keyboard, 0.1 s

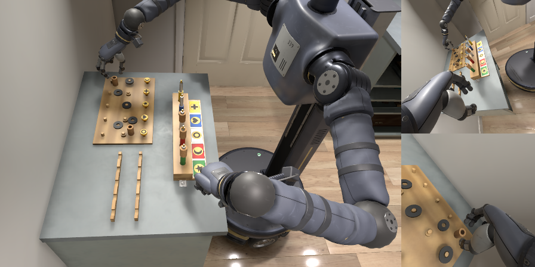R -274 768 910, 1 100 -1, -91 0 -41, 36, tips 15 21 125, 24 73 125, 6 73 125, -10 40 66, -21 39 60. L 90 625 331, 0 100 0, 41 0 -91, 31, tips 15 -24 124, 24 -70 125, 6 -70 125, -10 -40 66, -21 -39 60. Base. Camera 829, 6 77 63, 100 -8 0

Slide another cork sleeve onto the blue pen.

R> f1 L> x1
